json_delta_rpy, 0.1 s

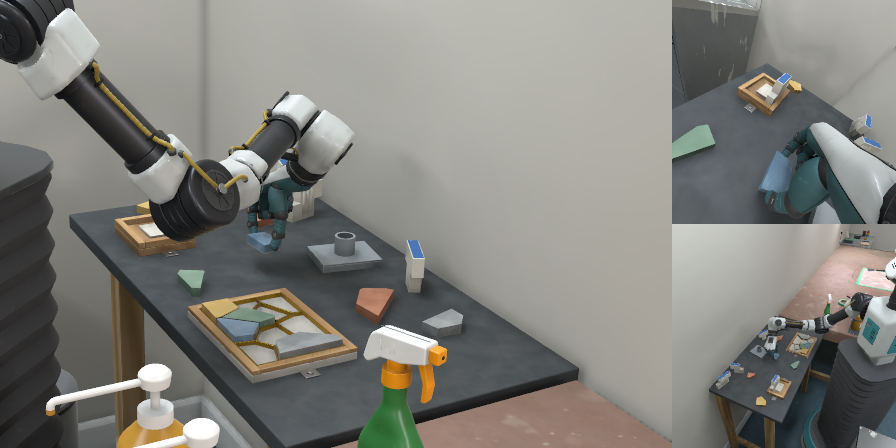R 453 -330 59, -14 10 -98, 57 82 0, 33, tips 15 12 125, 15 76 125, 6 45 64, -10 42 58, -22 41 53. Camera -1172 -1013 764, 88 30 -36, 34 -94 4

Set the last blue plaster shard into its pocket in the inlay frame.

{"arm": {"position": {"x": -4.1, "y": -2.4, "z": 4.1}, "rotation": {"roll": -0.1, "pitch": -0.2, "yaw": -3.8}, "grip": 0.19}}
